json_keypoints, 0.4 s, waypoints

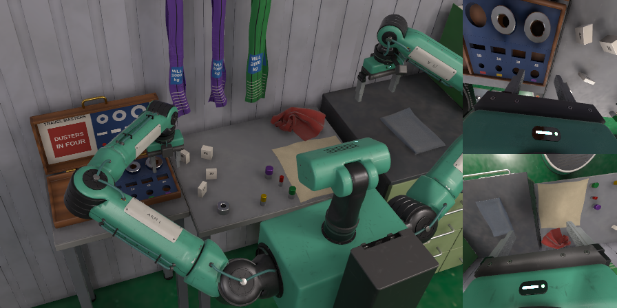R 442 -363 320, 0 0 -100, -1 100 0, 110. L 596 255 93, -1 1 -100, -6 -100 0, 64. Base. Camera -528 555 1282, 65 -30 -70, -40 -92 3
{"right": {"points": [442.5, -362.9, 439.6, 442.6, -428.3, 319.8, 441.4, -298.3, 319.3]}, "left": {"points": [596.2, 254.9, 212.8, 593.1, 213.6, 92.6, 598.1, 297.4, 93.0]}, "base": [0.0, 0.0, 0.000]}

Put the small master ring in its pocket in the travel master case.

{"right": {"points": [442.3, -363.2, 439.6, 442.4, -428.5, 319.8, 441.3, -298.5, 319.4]}, "left": {"points": [470.9, 156.5, 210.4, 467.1, 114.6, 90.5, 472.2, 198.4, 90.4]}, "base": [0.0, 0.2, 0.000]}
